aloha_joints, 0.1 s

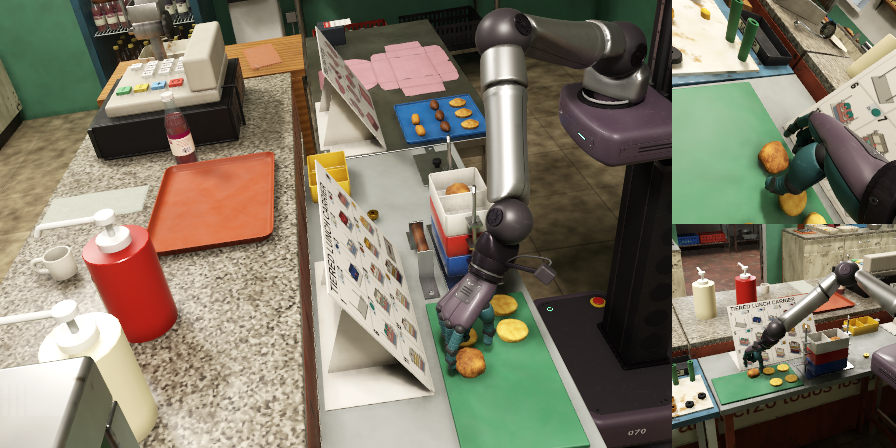R joints -28 70 38 74 84 -33 -96, 505 502 52, -2 3 -100, 87 50 0, 47, tips 15 4 125, 15 89 126, 6 43 74, -10 40 66, -22 39 60. Torso joints 757. Base. Camera 688 1254 872, 1 -83 -56, -99 7 -13
[-0.487, 1.215, 0.663, 1.285, 1.474, -0.580, -1.671, 0.49, 0.015, 0.004, 0.125, 0.015, 0.089, 0.126, 0.006, 0.043, 0.074, -0.010, 0.040, 0.066, -0.022, 0.039, 0.060, 0.757, 0.000, 0.000, 0.000]

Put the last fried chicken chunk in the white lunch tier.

[-0.500, 1.252, 0.643, 1.267, 1.435, -0.563, -1.632, 0.45, 0.015, 0.007, 0.125, 0.015, 0.085, 0.126, 0.006, 0.043, 0.073, -0.010, 0.040, 0.066, -0.021, 0.039, 0.059, 0.757, 0.000, 0.000, 0.000]
